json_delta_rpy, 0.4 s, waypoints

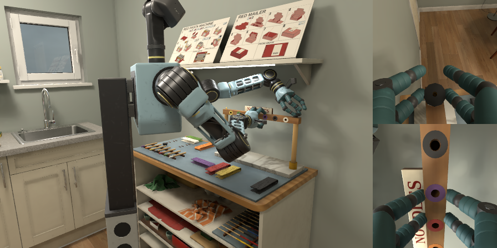R 600 184 1147, 86 50 1, 1 0 -100, 21, tips 19 -17 130, 19 19 131, -19 19 131, -19 -18 131. L 693 25 1193, 25 -71 -66, -94 -34 0, 22, tips 19 19 131, 19 -19 131, -19 -20 131, -19 20 131. Base. Camera -85 -911 1368, 25 95 -20, 96 -26 -2

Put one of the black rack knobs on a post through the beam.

{"right": {"position": {"x": 0.7, "y": 0.0, "z": -4.4}, "rotation": {"roll": -0.2, "pitch": 0.3, "yaw": 0.0}, "grip": 0.05, "thumb": {"thumb_x": 0.0, "thumb_y": 32.2, "thumb_z": -18.5}, "index": {"index_x": 0.0, "index_y": -45.0, "index_z": -32.0}, "middle": {"middle_x": 0.0, "middle_y": -45.3, "middle_z": -33.2}, "ring": {"ring_x": 0.0, "ring_y": 45.0, "ring_z": -35.0}}, "left": {"position": {"x": 3.0, "y": 1.1, "z": -0.9}, "rotation": {"roll": 0.4, "pitch": -0.3, "yaw": 6.5}, "grip": 0.35, "thumb": {"thumb_x": 0.0, "thumb_y": 11.0, "thumb_z": 0.0}, "index": {"index_x": 0.0, "index_y": -10.0, "index_z": 0.0}, "middle": {"middle_x": 0.0, "middle_y": 13.0, "middle_z": -7.0}, "ring": {"ring_x": 0.0, "ring_y": -13.0, "ring_z": -6.9}}}
